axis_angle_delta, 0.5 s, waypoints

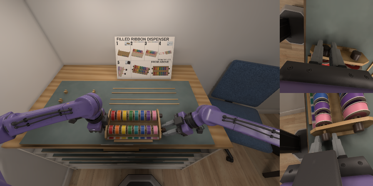R 366 -129 44, -1 71 -71, 100 1 0, 31. L 366 186 51, 0 1 -100, 100 0 0, 21. Base. Camera 129 0 593, 66 0 -75, 0 -100 0

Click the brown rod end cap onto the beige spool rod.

right position: -0.1 -2.3 0.1
left position: 0.0 0.0 0.0; rotation: -0.97 -0.08 -0.22 0.1; gripper: 0.0
base: 0.0 0.0 0.0
